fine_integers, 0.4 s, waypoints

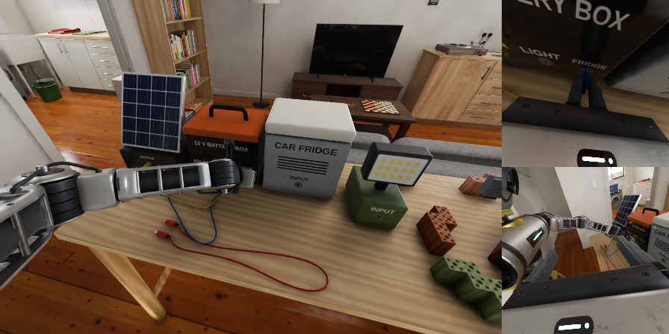R 262 -170 354, 10 99 -7, 99 -10 -5, 110. L 594 172 52, 73 1 -68, 1 -100 0, 13. Base. Camera 122 21 491, 76 20 -62, 25 -97 0
26210,-17008,35435,-13584,-11695,-12124,11000,59429,17171,5224,-28785,-192,-12531,1301,0,0,0

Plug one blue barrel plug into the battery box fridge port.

26280,-17005,35413,-13588,-11689,-12117,11000,60718,17323,5327,-28691,-298,-12616,46,7,1,-2
